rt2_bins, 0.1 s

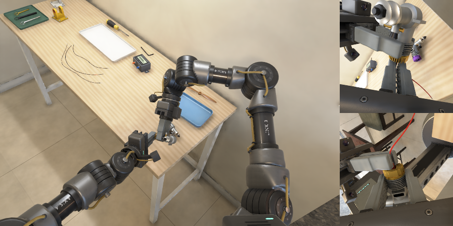R 456 -292 185, -36 72 -59, -4 -65 -76, 30. L 486 -275 179, 17 -91 -37, -33 30 -90, 4. Camera 173 109 920, 35 -53 -77, -77 -63 9

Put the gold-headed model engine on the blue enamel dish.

0 128 128 128 128 128 128 255 130 129 127 128 128 128 255
